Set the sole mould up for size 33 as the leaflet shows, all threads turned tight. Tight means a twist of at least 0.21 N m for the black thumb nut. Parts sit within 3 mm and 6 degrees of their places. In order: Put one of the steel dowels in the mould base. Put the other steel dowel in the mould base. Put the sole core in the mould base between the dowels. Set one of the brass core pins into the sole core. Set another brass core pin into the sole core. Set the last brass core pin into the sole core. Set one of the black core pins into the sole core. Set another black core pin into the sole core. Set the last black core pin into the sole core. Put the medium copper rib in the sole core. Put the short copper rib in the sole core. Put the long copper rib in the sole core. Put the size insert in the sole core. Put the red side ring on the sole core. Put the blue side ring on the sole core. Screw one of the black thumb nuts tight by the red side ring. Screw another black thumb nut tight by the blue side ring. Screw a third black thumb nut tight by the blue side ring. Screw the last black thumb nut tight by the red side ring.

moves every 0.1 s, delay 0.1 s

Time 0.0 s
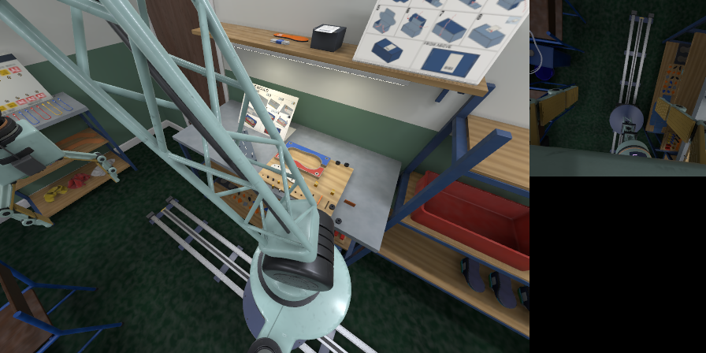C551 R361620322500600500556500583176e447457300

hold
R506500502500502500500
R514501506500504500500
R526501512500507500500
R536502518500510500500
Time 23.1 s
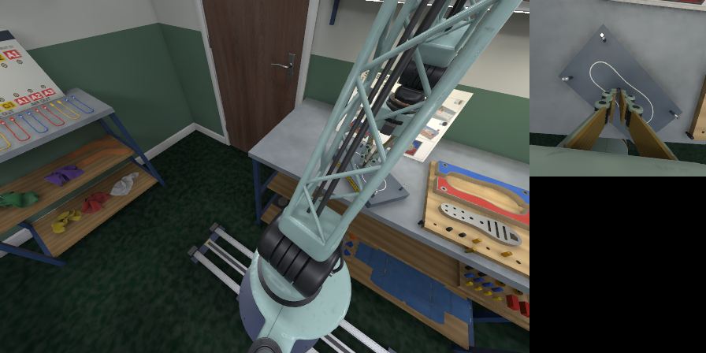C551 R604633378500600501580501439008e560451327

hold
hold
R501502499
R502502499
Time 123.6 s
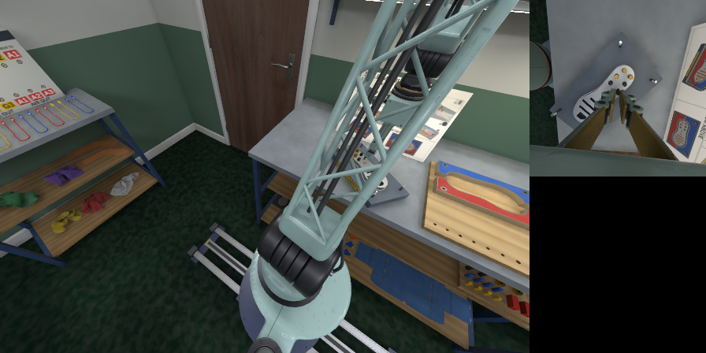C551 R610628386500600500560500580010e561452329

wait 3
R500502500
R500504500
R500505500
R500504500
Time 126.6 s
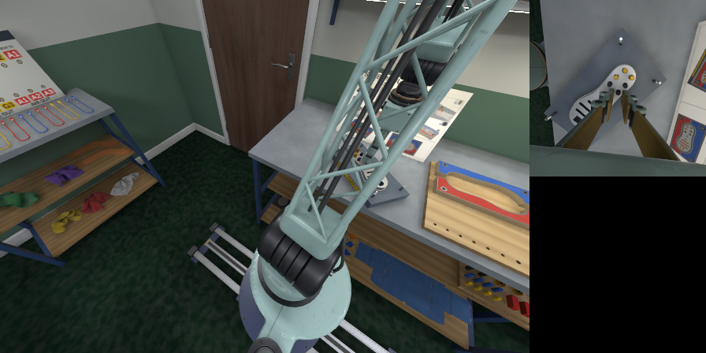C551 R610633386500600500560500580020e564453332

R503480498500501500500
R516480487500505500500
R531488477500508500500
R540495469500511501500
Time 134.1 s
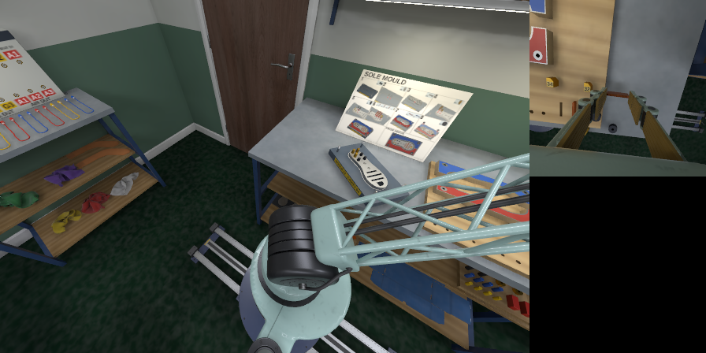C551 R755629273501600500585499447055e644497278

R455496527500493501500
R455496527500493502500
R456496527500493502500
R456496527501492503500
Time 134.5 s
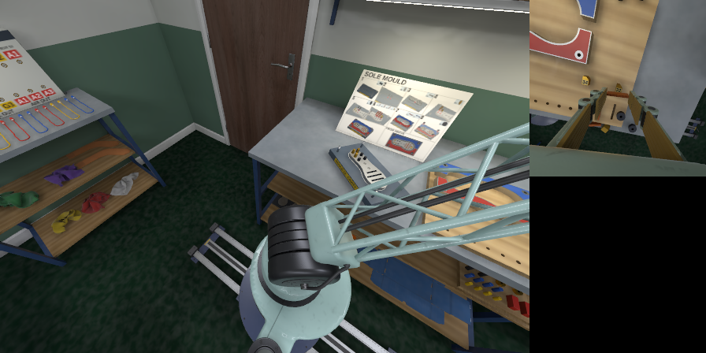C551 R736627285502600499590498456055e630482284

R455496527501492503500
R455496527501493502500
R455496527500493502500
R456496527500492502500
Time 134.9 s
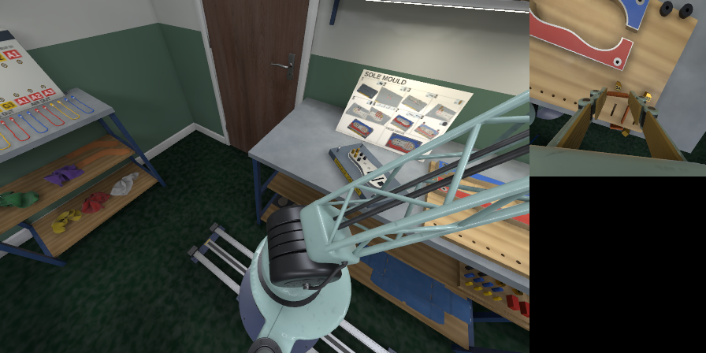C551 R716626297502600500594498467055e617471290

R456496528500492502500
R456496527501493502500
R456496527501493502500
R456496527501493503500
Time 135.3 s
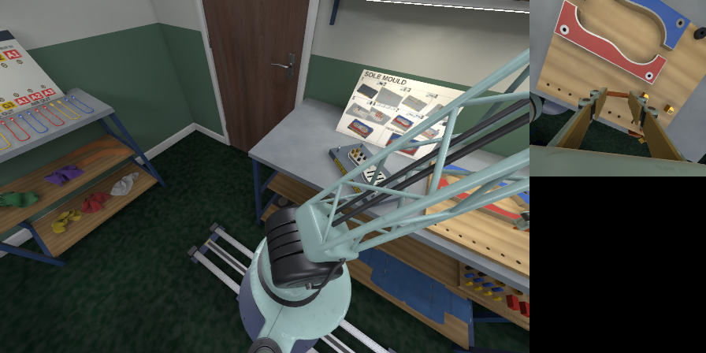C551 R696624308502600499597498478055e603463295

R455496527501492503500
R456496527501492502500
R456496527501493502500
R456496527500493502500
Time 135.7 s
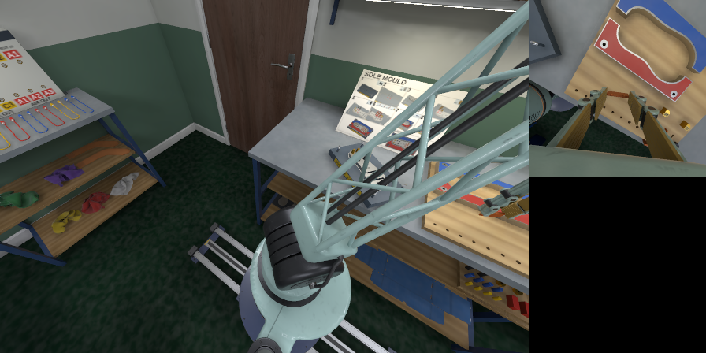C551 R677623320502600500599498489055e590456300

R456496527500493502500
R456496527501492502500
R456497527501492502500
R456497528501493502500
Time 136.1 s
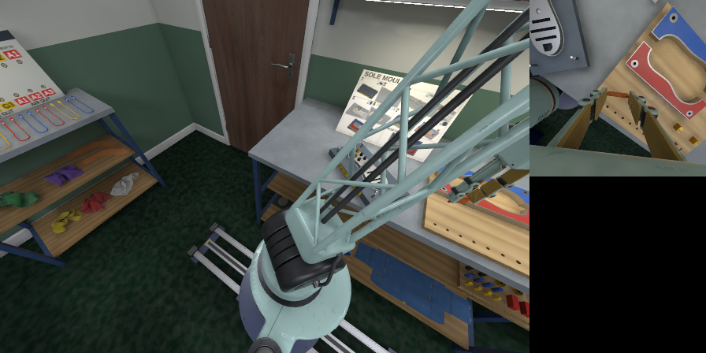C551 R657621331502600499600498501055e577451304

R456496528501493502500
R456496527502492502500
R456497527502492503500
R455496528501493503500
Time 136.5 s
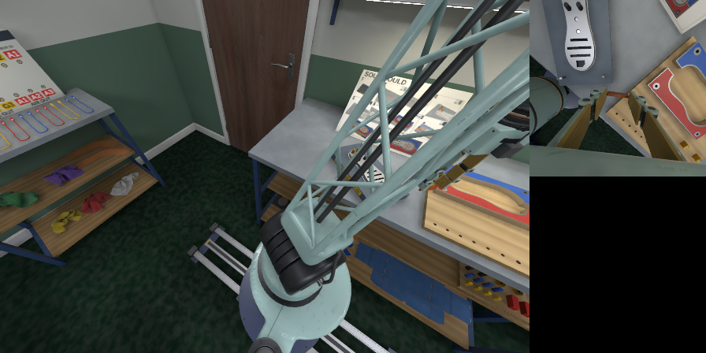C551 R637620343502600499599498512055e565447307

R456496529501493502500
R456498527501493502500
R462507524502493503500
R469515520502494503500
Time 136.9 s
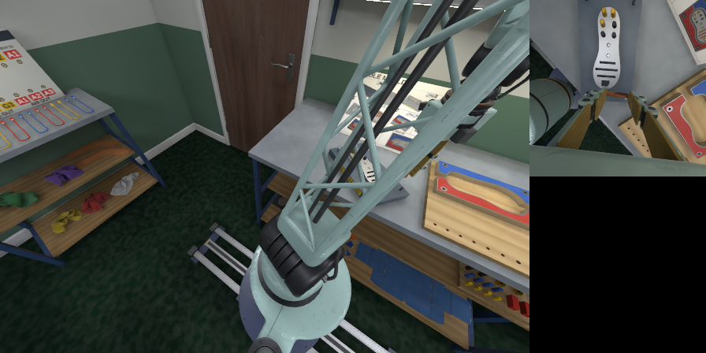C551 R618619355503600498597498522055e555445309

R483520512
R494519505
R501512501
R501504500
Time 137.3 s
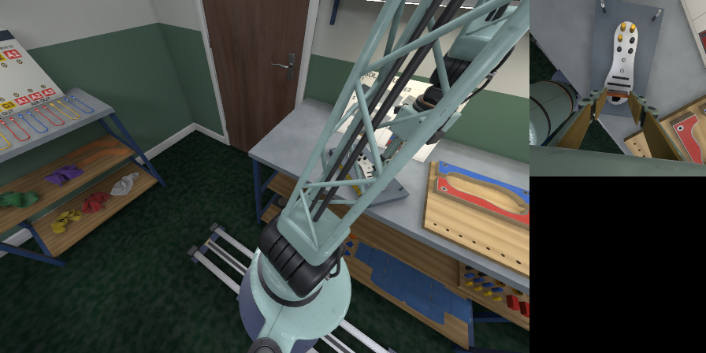C551 R611627359500600500596500526055e559447314

hold
hold
hold
hold
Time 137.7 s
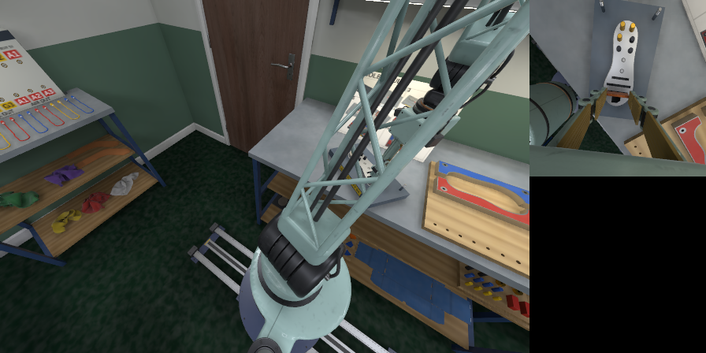C551 R611627359500600500597500526055e559447314

hold
R500501500
R500503500
R500505500
R500505500
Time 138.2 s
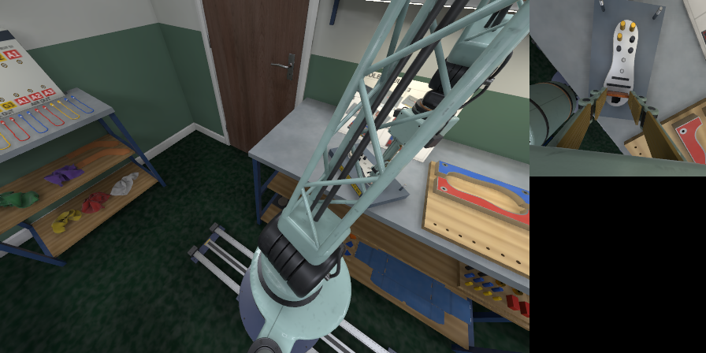C551 R611629359500600500597500526055e560447315

R500505501
R500505501
R500505500
R500505500
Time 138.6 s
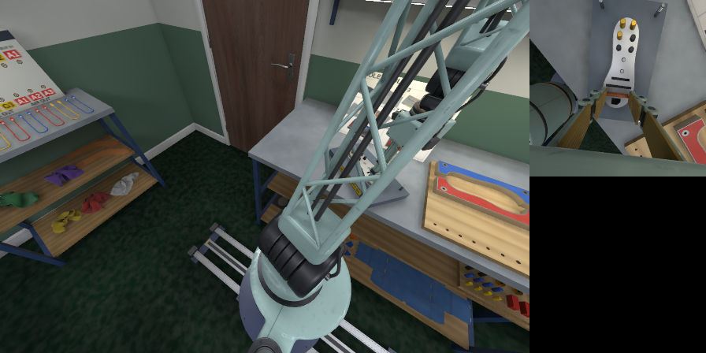C551 R611631359500600500597500526055e561448316

R500505500
R500504500
R500503500
R500500500
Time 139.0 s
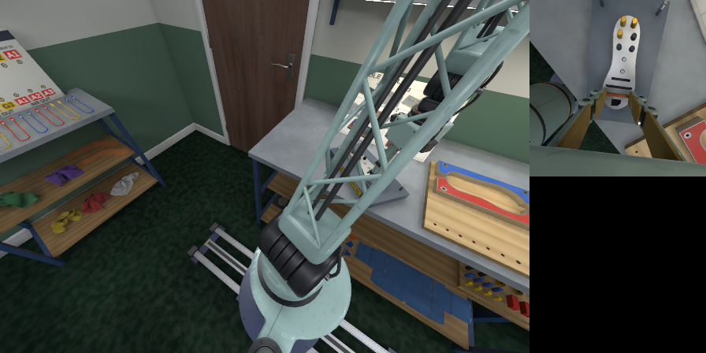C551 R611632359500600500597500526055e562449317

hold
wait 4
R500500500500500500513
hold
hold
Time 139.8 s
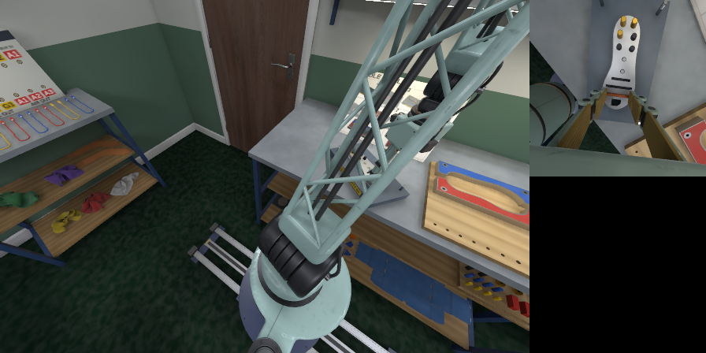C551 R611632359500600500597500526055e562449317

hold
hold
hold
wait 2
R501490500
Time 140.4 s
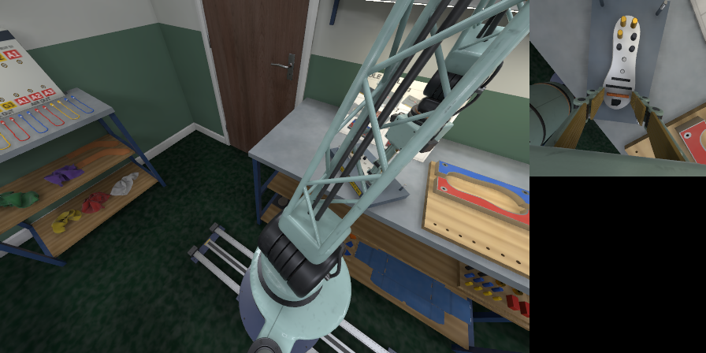C551 R611632359500600500597500526068e562449317

R503480498500499500500
R511477488500496500500
R523482477500494500500
R532491468500492500500
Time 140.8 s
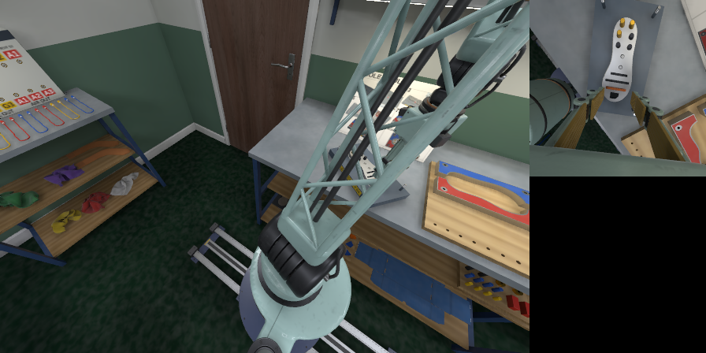C551 R617624354500600501595500531068e558446310

R536499464499490500500
R538504462498489500500
R538504461498490499500
R538504462498490498500
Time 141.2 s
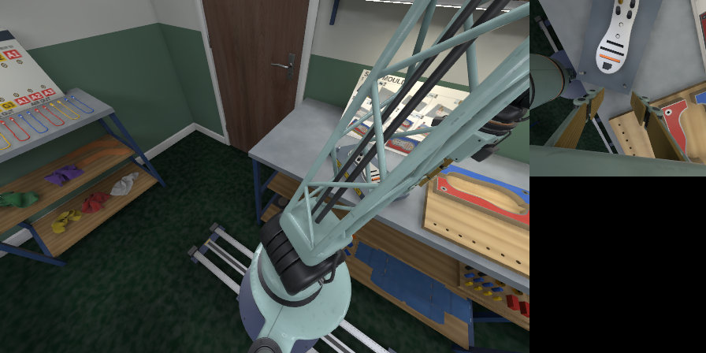C551 R633624338499600502589500546068e567448304

R537504461498490498500
R538505462498490498500
R538505461498490498500
R538504462497490498500
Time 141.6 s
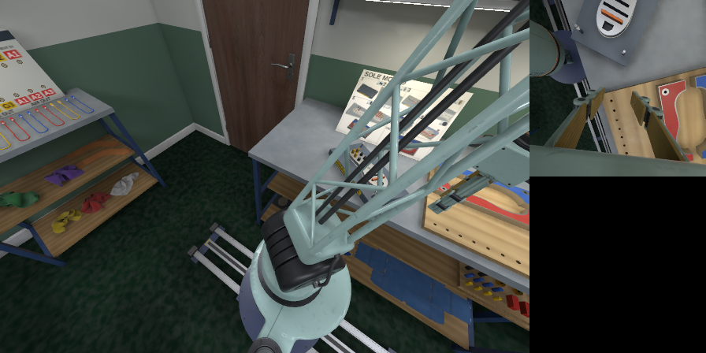C551 R649625322499600502581500559068e578450298

R538504462497489498500
R538504462498489499500
R538504461498490499500
R538504461498490498500
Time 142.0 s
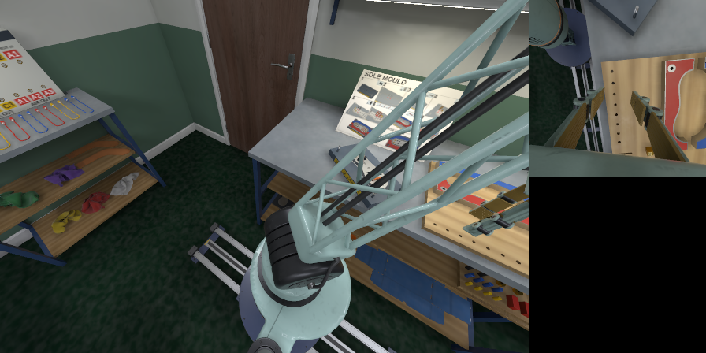C551 R666627305498600502570500571068e589455292

R537505462498490498500
R538505462498490498500
R539505462498490498500
R537504462498490498500
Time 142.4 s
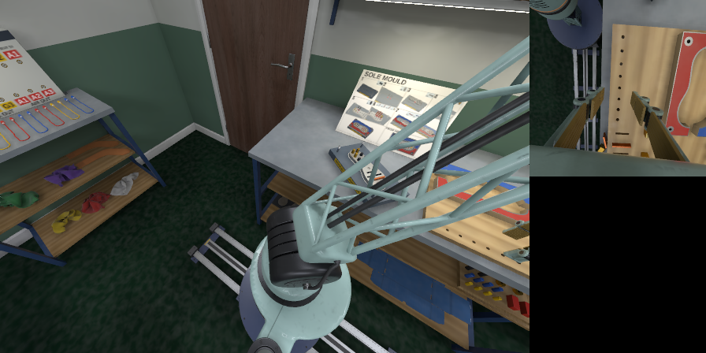C551 R683628289499600502559500581068e600460284

R538504462498489498500
R538505462498489499500
R538505462499490499500
R537505463499490498500
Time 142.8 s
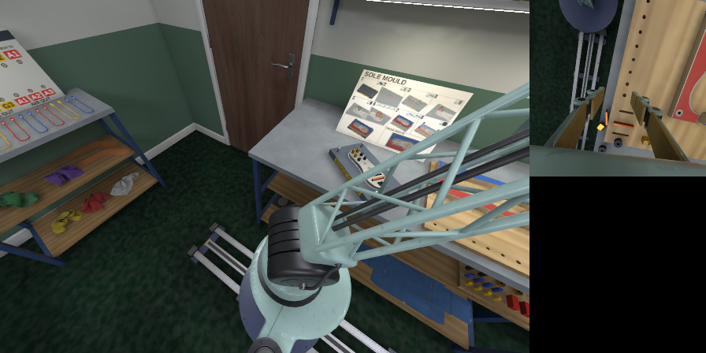C551 R699630273498600502545499589068e612468276

R534505466498491498500
R525507475498494498500
R515509485499496498500
R506507493
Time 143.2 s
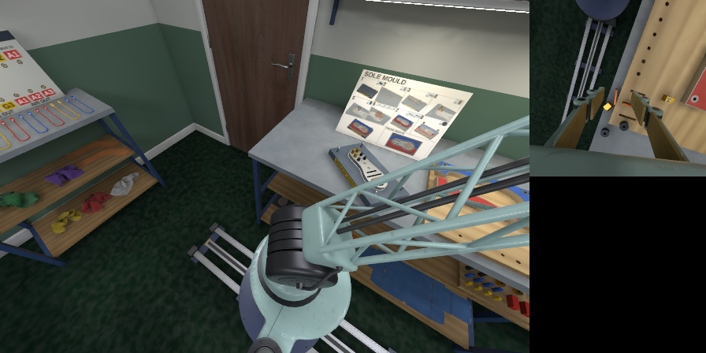C551 R710632262499600501536499593068e620474270

hold
hold
hold
R500500500499500500460
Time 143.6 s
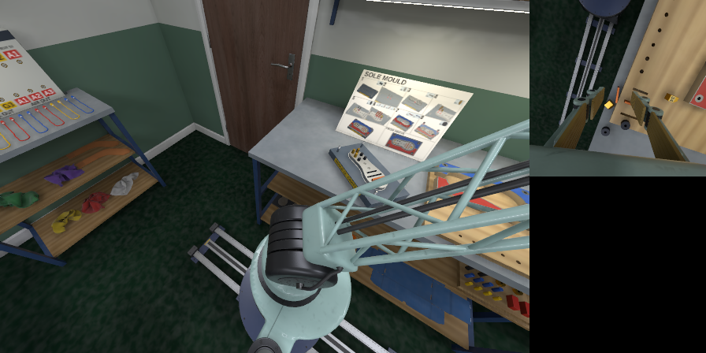C551 R711633261500600501535499594068e620474270

R500500500499500500460
R501500501500500500460
R500500500500500500460
R500500500500500500472
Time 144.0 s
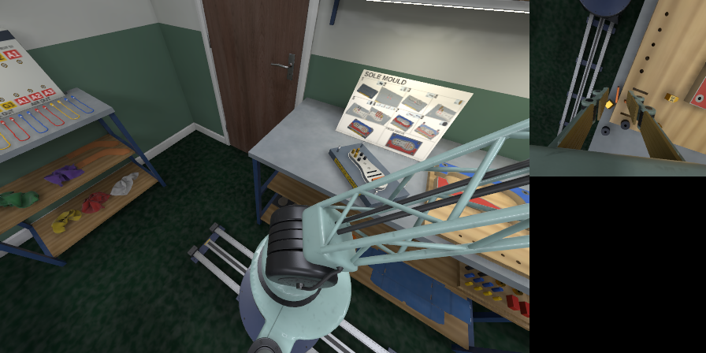C551 R711633261500600500535500594032e620474271

R500500500
hold
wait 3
R500506500
R500511500
